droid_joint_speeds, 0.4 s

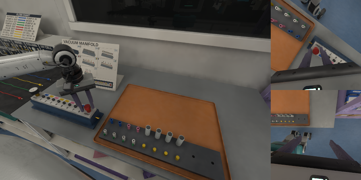R joints 4 133 27 109 -39 99 -148, 307 -316 405, 0 0 -100, 0 -100 0, 128. L joints 66 86 -68 119 -93 89 -96, 354 401 107, 0 0 -100, -77 64 0, 36. Torso joints 357. Base. Head 27 42. Camera 145 38 533, 66 34 -67, 45 -89 0

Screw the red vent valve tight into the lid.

[0.00, 0.00, 0.00, 0.00, 0.00, 0.00, 0.00, 0.00, -0.07, -0.01, 0.08, 0.00, -0.01, 0.02, 2.10, 0.72, 0.000, 0.000, 0.000, 0.000, 0.00, 0.00]
